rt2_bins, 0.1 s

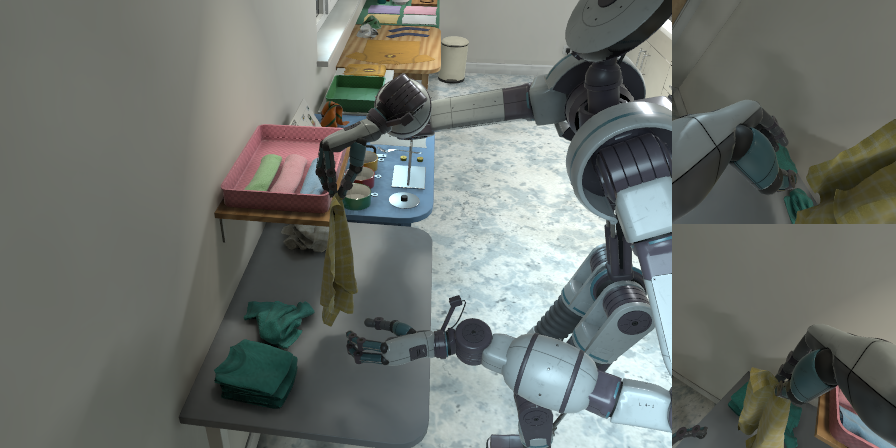R 634 177 1237, 13 34 -93, 97 15 19, 0, tips 21 44 154, 30 63 155, 5 62 155. L 553 319 943, 84 -51 -18, -52 -85 -2, 45, tips 21 -25 153, 30 -91 154, 6 -91 154. Base. Camera 456 1285 1892, 13 -82 -56, -99 -15 -1

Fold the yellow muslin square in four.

0 128 128 128 128 128 128 255 128 128 128 128 128 128 128 128 128 128 126 130 138 122 123 180 128 126 128 128 131 128 128 131 128 128 128 128
